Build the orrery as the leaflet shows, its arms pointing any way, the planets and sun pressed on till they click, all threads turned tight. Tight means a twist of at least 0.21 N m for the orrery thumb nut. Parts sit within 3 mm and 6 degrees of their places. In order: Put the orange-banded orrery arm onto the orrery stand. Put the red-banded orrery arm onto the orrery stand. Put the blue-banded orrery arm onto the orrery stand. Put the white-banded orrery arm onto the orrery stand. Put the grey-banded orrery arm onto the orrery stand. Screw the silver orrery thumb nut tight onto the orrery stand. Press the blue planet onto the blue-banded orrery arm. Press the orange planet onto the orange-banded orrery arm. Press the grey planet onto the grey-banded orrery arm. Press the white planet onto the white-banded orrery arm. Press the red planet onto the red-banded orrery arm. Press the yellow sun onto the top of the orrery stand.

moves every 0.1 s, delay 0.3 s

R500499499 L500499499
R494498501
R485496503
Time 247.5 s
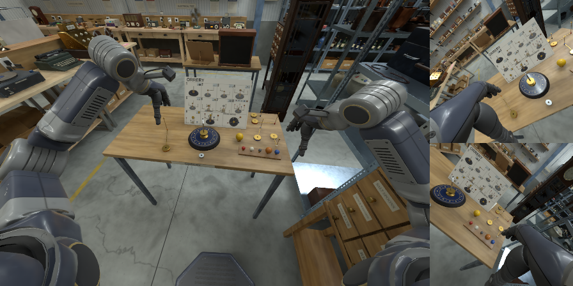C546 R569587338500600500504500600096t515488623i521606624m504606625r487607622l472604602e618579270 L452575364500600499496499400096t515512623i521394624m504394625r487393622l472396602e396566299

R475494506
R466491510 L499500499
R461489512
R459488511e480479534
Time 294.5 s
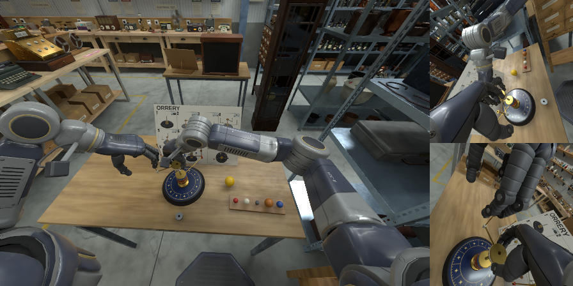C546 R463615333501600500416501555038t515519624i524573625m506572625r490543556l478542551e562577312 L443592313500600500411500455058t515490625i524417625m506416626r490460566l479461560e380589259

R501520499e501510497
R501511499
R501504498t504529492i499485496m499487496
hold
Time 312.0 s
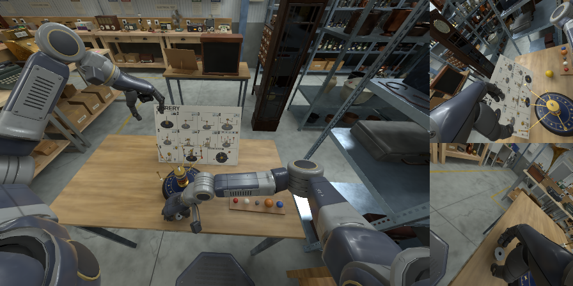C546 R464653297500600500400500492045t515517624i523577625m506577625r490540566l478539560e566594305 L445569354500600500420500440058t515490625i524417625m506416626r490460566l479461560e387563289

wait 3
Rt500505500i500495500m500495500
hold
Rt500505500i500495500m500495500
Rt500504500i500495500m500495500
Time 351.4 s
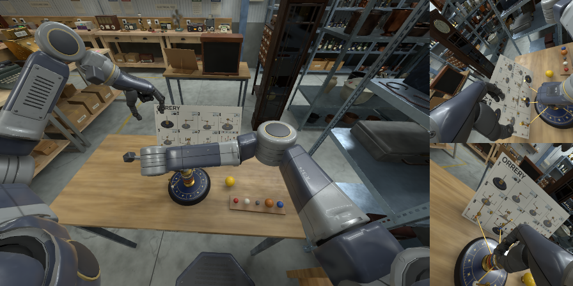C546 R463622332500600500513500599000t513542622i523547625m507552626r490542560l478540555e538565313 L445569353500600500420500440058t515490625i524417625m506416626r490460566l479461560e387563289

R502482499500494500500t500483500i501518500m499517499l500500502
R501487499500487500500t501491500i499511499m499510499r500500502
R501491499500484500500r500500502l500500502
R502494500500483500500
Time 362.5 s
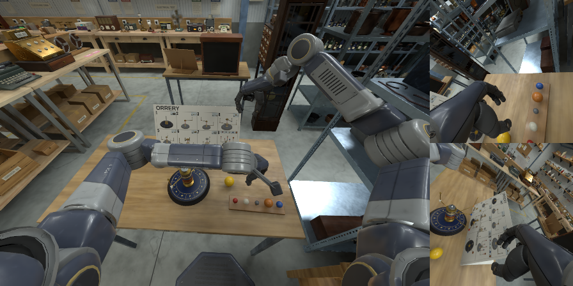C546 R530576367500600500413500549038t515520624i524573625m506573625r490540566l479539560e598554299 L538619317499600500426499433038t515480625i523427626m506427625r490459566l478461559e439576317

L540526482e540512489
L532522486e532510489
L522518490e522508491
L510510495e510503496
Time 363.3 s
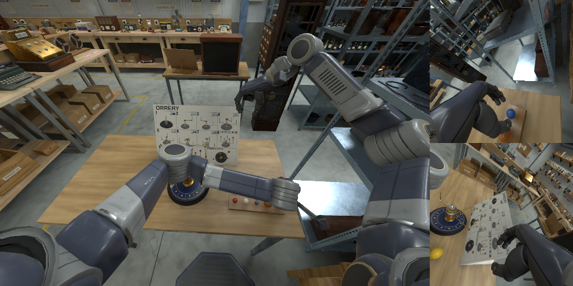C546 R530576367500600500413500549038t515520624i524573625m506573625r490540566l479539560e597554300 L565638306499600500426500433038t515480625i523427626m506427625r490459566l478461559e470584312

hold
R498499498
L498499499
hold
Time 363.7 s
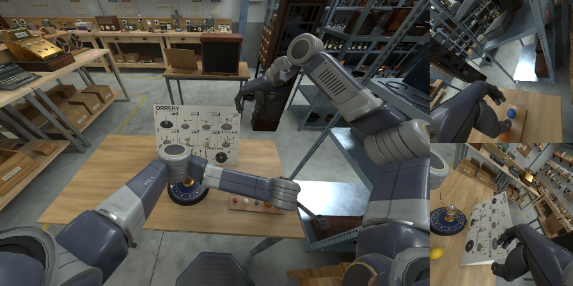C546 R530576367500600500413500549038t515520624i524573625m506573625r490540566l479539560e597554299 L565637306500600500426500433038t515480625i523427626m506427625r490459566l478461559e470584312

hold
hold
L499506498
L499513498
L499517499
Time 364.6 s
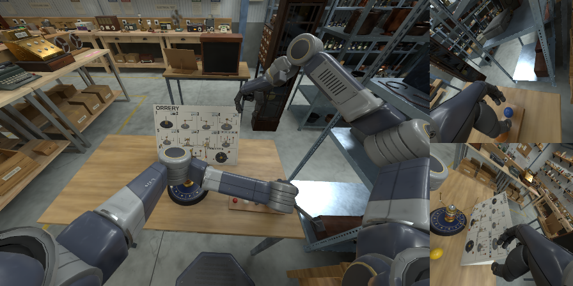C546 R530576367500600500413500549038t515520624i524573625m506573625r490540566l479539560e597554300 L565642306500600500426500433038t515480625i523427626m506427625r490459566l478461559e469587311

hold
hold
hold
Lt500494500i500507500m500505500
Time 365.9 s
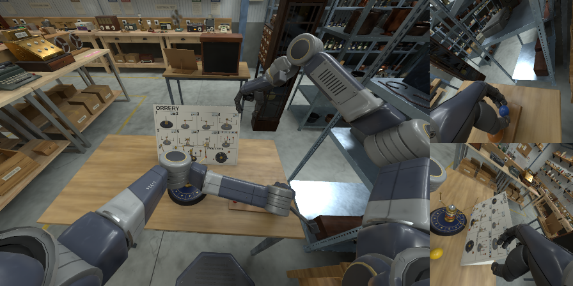C546 R530576367500600500413500549038t515520624i524573625m506573625r490540566l479539560e597554300 L565647306500600500426500433021t515472625i524437626m506436626r490459566l478461559e469589310

Li499504499l501500497
L499498499t501495499r500500497l500500498
L499496499l500500498
L499492499
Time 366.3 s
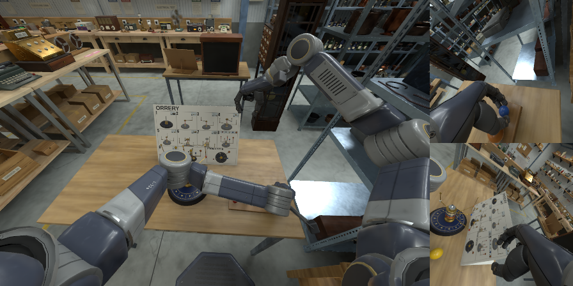C546 R530576367500600500413500549038t515520624i524573625m506573625r490540566l479539560e597554300 L565647306500600500426500433020t515472624i525438626m506435625r490459564l479460558e469589310

L498485500e500491504
L496477501e497486507
L488470506m500502499r500499499
L477465512l500499499
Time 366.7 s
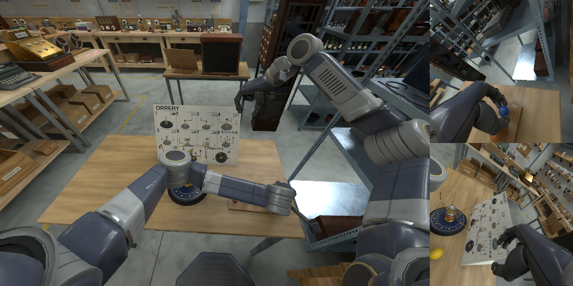C546 R530576367500600500413500549038t515520624i524573625m506573625r490540566l479539560e597554300 L565645306500600500426500433020t515472624i524438626m506435625r490460562l479460555e469589310

L467465517
L461468520500501500500t502494499i499504499r500500499e460486511
L459473521t502493499i499505499e458487508
L458476522r500500499l500500499e456490504
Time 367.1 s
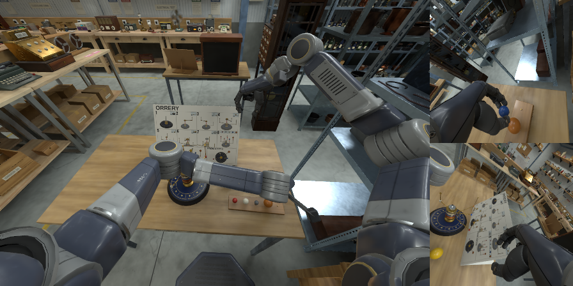C546 R530576367500600500413500549038t515520624i524573625m506573625r490540566l479539560e597554300 L558631310500600500426500433020t515472624i524438626m506436625r490459561l479460555e464583314

L457478522500501501500e455490501
L457479522t501494499e454491498
L456481522500501500500e454493494
L455483523500501500500e454494490
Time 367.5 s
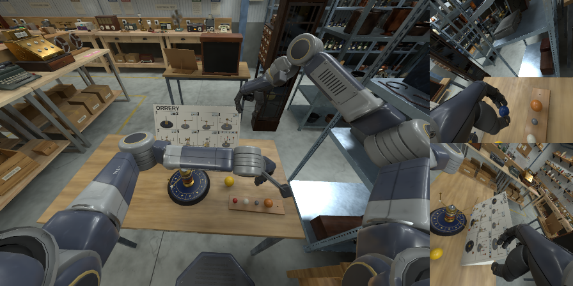C546 R530576367500600500413500549038t515520624i524573625m506573625r490540566l479539560e598554299 L540620320500600500425500434020t516472625i524438626m506436625r490459560l478459554e445578317

L454484523e456495487
L454486523500501501500e458498484
L454487523e461499482
L454488523500501500500e464499480
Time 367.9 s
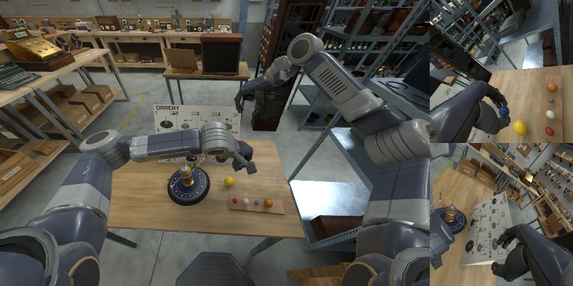C546 R530576367500600500413500549038t515520624i524573625m506573625r490540566l479539560e598554299 L521612330500600500424500435020t516472625i524438626m506436625r490459560l478459554e425574315

L454490523500502500500e467501479
L453491522e471500479
L453493522500501501500
L453494522500501501500
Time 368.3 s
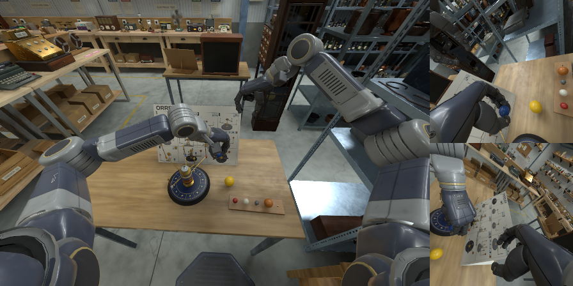C546 R530576367500600500413500549038t515520624i524573625m506573625r490540566l479539560e598554299 L501606341500600500423501436020t516472625i524438626m506436625r490459560l478459554e408573307

L453497521499502500500
L454500521e485505483
L460503518500501501500e489503487
L470505512501501501500e493503491
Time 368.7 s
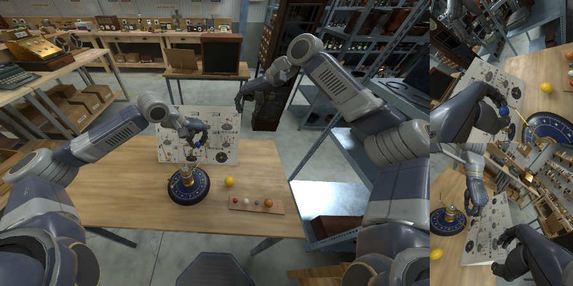C546 R530576367500600500413500549038t515520624i524573625m506573625r490540566l479539560e598554299 L480603351500600500422500438020t516472625i524438626m506436625r490459560l478459554e396574298

L483505506
L494503502
L499500500
hold
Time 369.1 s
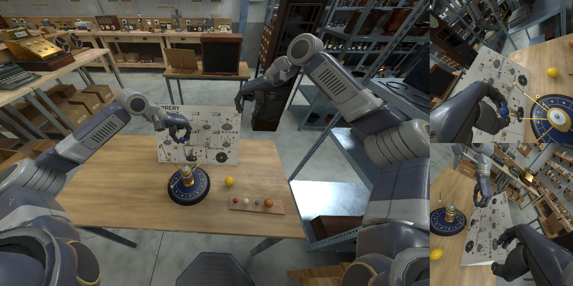C546 R530576367500600500413500549038t515520624i524573625m506573625r490540566l479539560e598554299 L464605358500600500421500439020t516472625i524438626m506436625r490459560l478459554e391576291

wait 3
L501499498m500501500r499499499
hold
L501500499
L501500499
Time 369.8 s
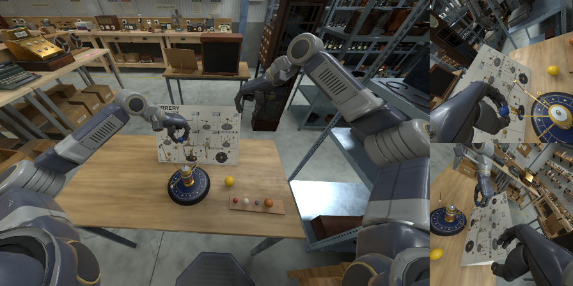C546 R530576367500600500413500549038t515520624i524573625m506573625r490540566l479539560e598554299 L463605359500600500420500439020t516472625i524438626m506436625r490459560l478459554e391577291

hold
hold
L502505499
L504510499
L503510499
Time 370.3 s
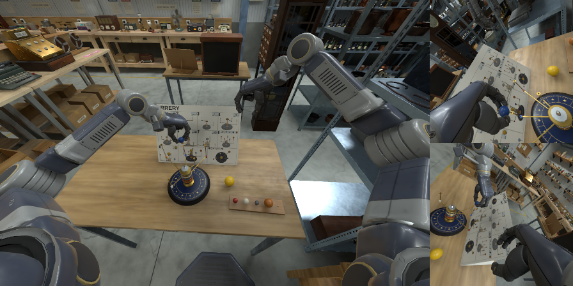C546 R530576367500600500413500549038t515520624i524573625m506573625r490540566l479539560e598554299 L464606359500600500420500439020t516472625i524438626m506436625r490458559l478459554e391577291

L501507499
hold
L500502499
R500500499
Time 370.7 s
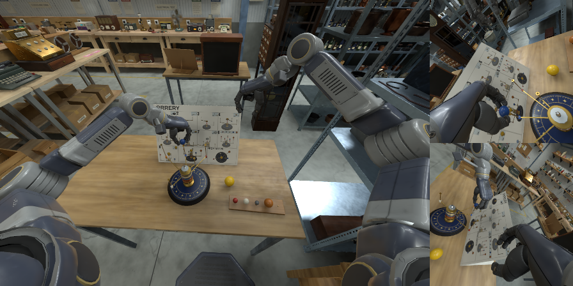C546 R530576367500600500413500549038t515520624i524573625m506573625r490540566l479539560e598554299 L465609359500600500420500439020t516472625i524438626m506436625r490458559l478459554e391579291

hold
Lt500495499i499503499m500501500
L500501499t500498500i500501500m500501500
L499501499t500501500i500499500m500499500
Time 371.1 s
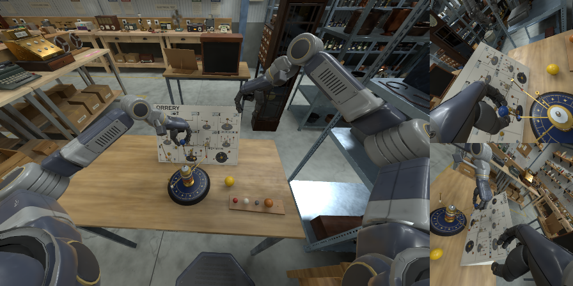C546 R530576367500600500413500549038t515520624i524573625m506573625r490540566l479539560e598554300 L465610359500600500420500439020t516472625i524439626m506436625r490458559l478459554e391579291

Lt500502500i500498500m500498500
L499498499t500503500i500496500m500496500
L500495499t500504500i500496500m500495500
L500491499i500493500m500497500r500501503l500501502
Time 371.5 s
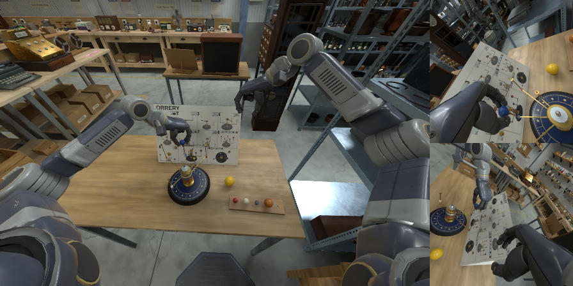C546 R530576367500600500413500549038t515520624i524573625m506573625r490540566l479539560e598554300 L465610359500600500420500439021t516473625i524438626m506435626r490458559l478459554e391579290

L500488499t500501500r500502503l500501504
L501487499r500502504
L501492499r500501503l501501504
hold
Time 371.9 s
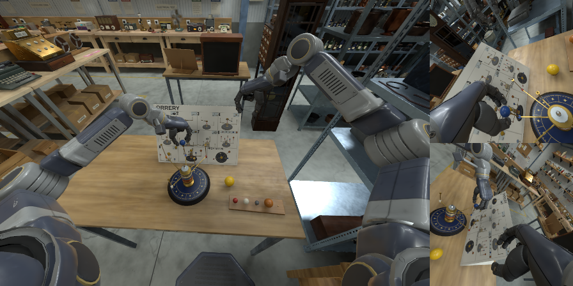C546 R530576367500600500413500549038t515520624i524573625m506573625r490540566l479539560e598554299 L464608359500600500420500439030t516477625i524433626m506430625r490458559l478460554e391579291

Lr500500502
L500499498r500500502
Lt499494500i500507500m500505500
Lt499493500
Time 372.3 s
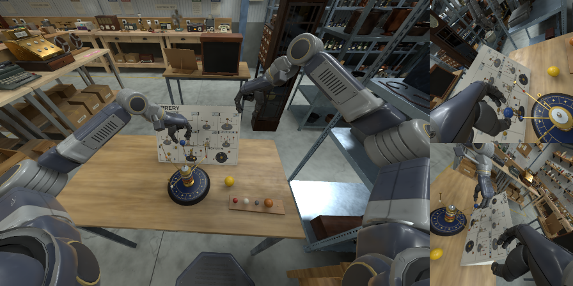C546 R530576367500600500413500549038t515520624i524573625m506573625r490540566l479539560e598554299 L464605359500600500420500439031t516477625i524430626m506430625r490460564l479461559e391577291

Lt500493499i500508499m500506499
Lt500494499i500508499m500506499
Lt500494500i500507500m500505500
Lt500496500i500505500m500504500
Lt500496500i500506500m500504500
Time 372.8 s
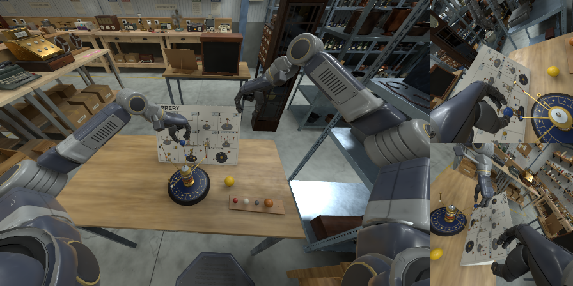C546 R530576367500600500413500549038t515520624i524573625m506573625r490540566l479539560e598554299 L464605359500600500420500439019t515470625i524436626m506435625r490460566l479461559e391577291

Lt500495500i500506500m500505500
Li500506500
Lt500495500m500505500
Lt500495500m500505500
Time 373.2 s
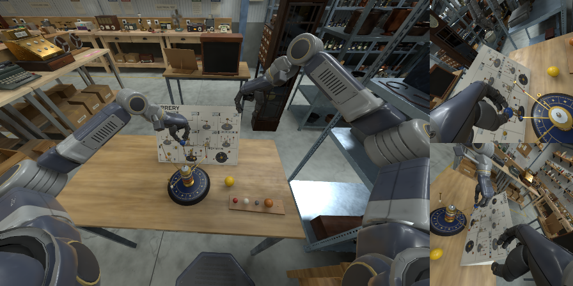C546 R530576367500600500413500549038t515520624i524573625m506573625r490540566l479539560e598554299 L464605359500600500420500439007t515465624i524444626m506441625r490460566l479461559e391577291

L500503499t500497499i499502499m500501500
L500506499t501491497i498505498m499503498r500499499l500500499
L500508499t502484494i498508497m499506497r500500497l501500497
L499510498t503478491i497511495m499508496
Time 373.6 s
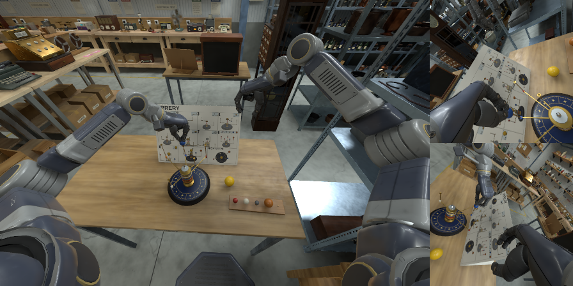C546 R530576367500600500413500549038t515520624i524573625m506573625r490540566l479539560e598554299 L464605359500600500420500439000t515460625i524449626m506447625r490460566l479461559e391577291

L499511499t502484494i498509496m500505498r500500497e500502499
L500512500t501491497i498505498m500502500r500500497l501500497
L500512501t501494498i498504499m501500501r500499498l500499498
hold
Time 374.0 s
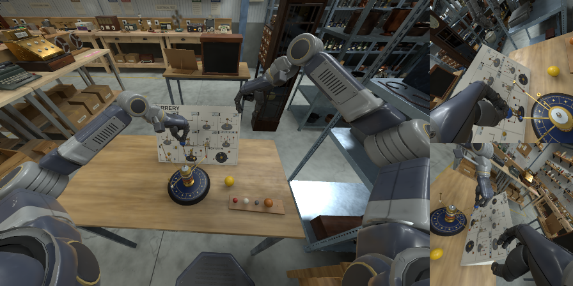C546 R530576367500600500413500549038t515520624i524573625m506573625r490540566l479539560e598554300 L464607359500600501420501439000t515457624i524452625m506449624r490460563l479461557e391579291

L500512500l500499500
hold
Lt501494498r500499501l500500501
L500507499t500501500i500497501m500493502r500500502l500500502
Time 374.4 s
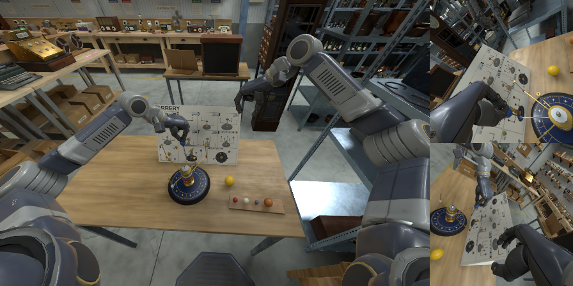C546 R530576367500600500413500549038t515520624i524573625m506573625r490540566l479539560e598554301 L464607360500600501421501439000t515458624i524451625m506450623r490460561l479460555e391578292

L500501499t500516501i502483502m501482502l501501502
L500494500t500526501i502474501m501478502r500501504l500501504
L503487497t500527500i501474500m500474502r500501503l500501503
L518485486500496500500t500515499i498484498m499485500r500500502l500500502
L534489475500491500500m499493500r500500501e506489510
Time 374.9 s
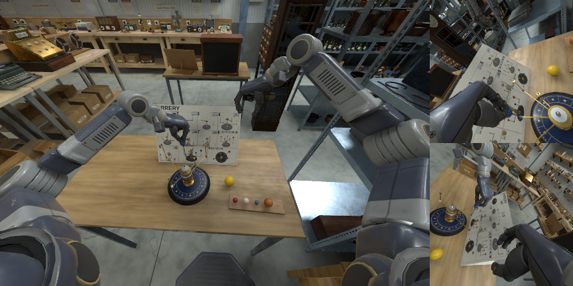C546 R530577367500600500413500549038t515520624i524573625m506573625r490540566l479539560e598554300 L464607359500600500420500439000t515460624i524447626m506446623r490459562l479460557e391577292

L543497471500490500500i499498499e509490513
L545504471500490500500e514493517
L546508472500491499500e519496520
L545510473500492499500
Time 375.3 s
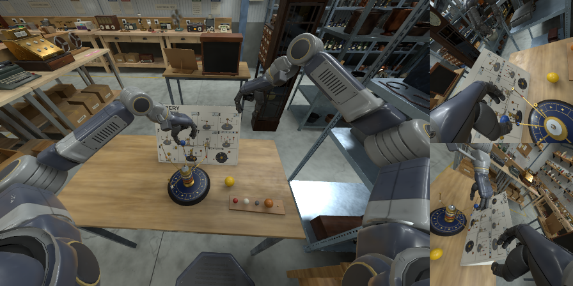C546 R530576366500600500413500549038t515520624i524573625m506573625r490540566l479539560e598554299 L472602354500600500425500434048t515485624i524422625m506422625r490460565l478461559e392574293

L545512473500492500500
L545513472500493500500
L545514472500494499500e541501524
L544515473500494499500
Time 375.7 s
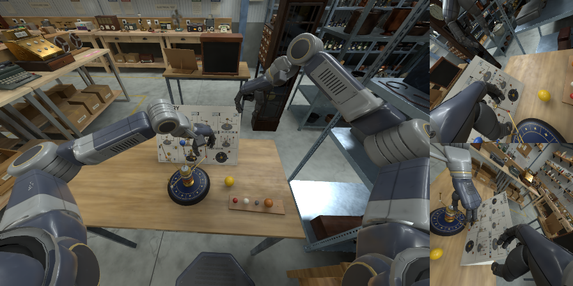C546 R530576367500600500413500549038t515520624i524573625m506573625r490540566l479539560e598554299 L491605342500600500434500425048t515485624i524422625m506422625r490460566l479461560e400572302

L544516474500495500500
L543518475500496500500
L543519475500497499500e549506511
L543520475500498499500
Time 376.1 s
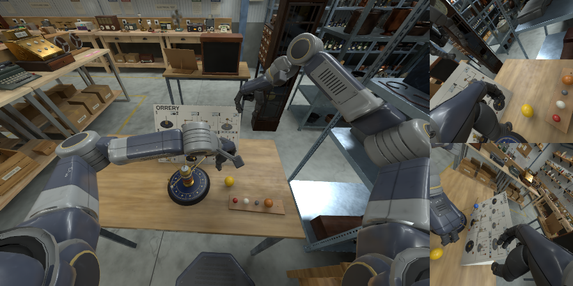C546 R530576367500600500413500549038t515520624i524573625m506573625r490540566l479539560e598554299 L509611332500600500441500419048t515485624i524422625m506422625r490460566l479461560e418572312

L542520476500498500500
L541522476
L541523477e545510495
L538523479e540508493
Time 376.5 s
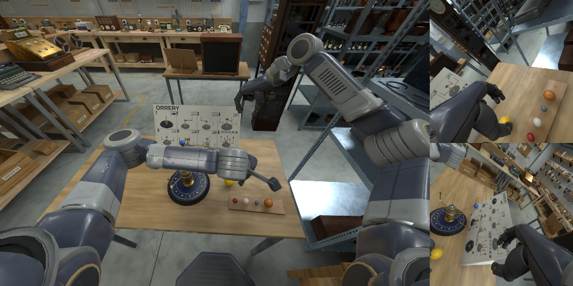C546 R530576367500600500413500549038t515520624i524573625m506573625r490540566l479539560e598554299 L531620320500600500446500416048t515485624i524422625m506422625r490460566l479461560e440576318

L530520483501501499500
L520517488
L509509494500501499500
hold
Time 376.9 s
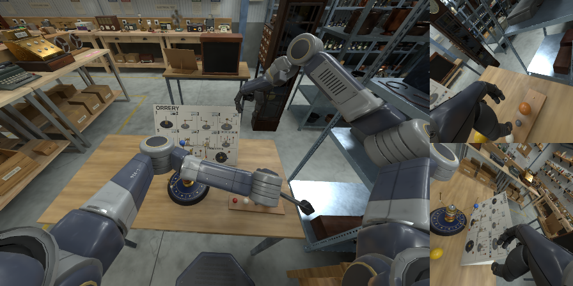C546 R530576367500600500413500549038t515520624i524573625m506573625r490540566l479539560e597554299 L549630310499600500447499415048t515485624i524422625m506422625r490460566l479461560e460580316

hold
L499499499
L499501499
L498507499
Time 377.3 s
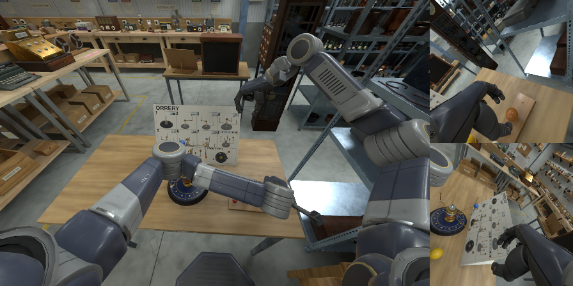C546 R530576367500600500413500549038t515520624i524573625m506573625r490540566l479539560e597554300 L554635307500600500446500416048t515485624i524422625m506422625r490460566l479461560e466583314

L497514499
L497518499
L498518499e499506498
L499515499
